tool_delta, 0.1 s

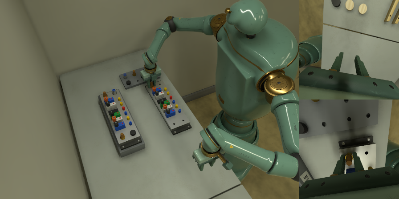R -46 1073 1052, -1 100 0, 90 1 44, 24. L 174 938 461, 0 100 0, -92 0 -39, 36. Camera 1920, -4 75 66, 100 5 0

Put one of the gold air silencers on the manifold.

R500501501499500500497 L500500500
